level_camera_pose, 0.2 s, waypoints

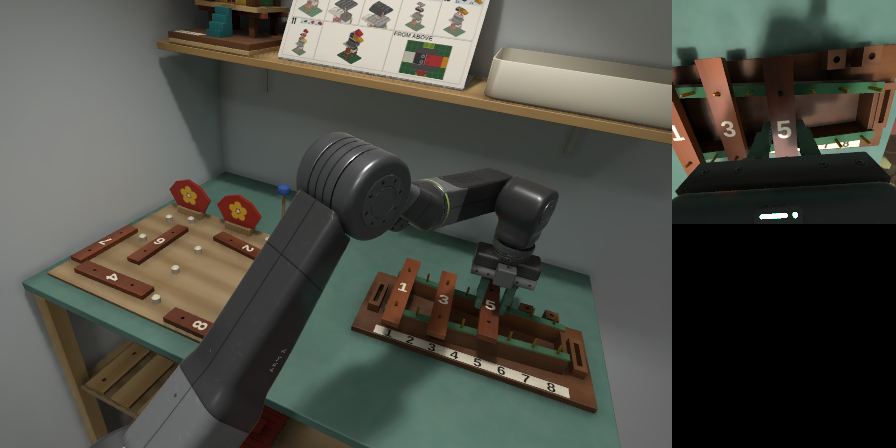R 349 515 600, 0 100 0, 93 0 -36, 33. Base. Camera 606, 5 51 86, 100 -9 0
R587629400500600500593500464033 B500500500

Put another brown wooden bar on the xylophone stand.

R587630400500600501593500464000
